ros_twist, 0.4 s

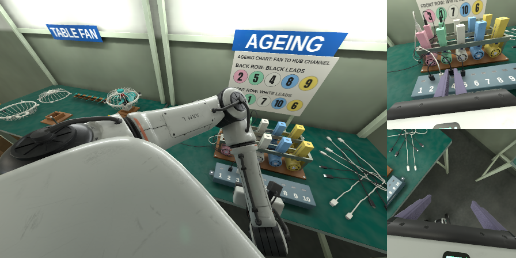R 385 -353 282, 24 -11 -97, -42 -91 0, 128. L 464 141 76, 71 51 -48, 58 -81 0, 15. Base. Head 52 42. Camera 121 66 562, 45 59 -67, 79 -61 0

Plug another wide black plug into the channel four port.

right_twist: {linear: {x: 0.000, y: 0.000, z: 0.000}, angular: {x: 0.00, y: 0.00, z: 0.00}}
right_gripper: {position: 0.128}
left_twist: {linear: {x: 0.001, y: -0.001, z: -0.038}, angular: {x: 0.00, y: 0.00, z: 0.00}}
left_gripper: {position: 0.000}
cmd_vel: {linear: {x: 0.000, y: 0.000}, angular: {z: 0.000}}
head: {pan: 0.00, tilt: 0.00}
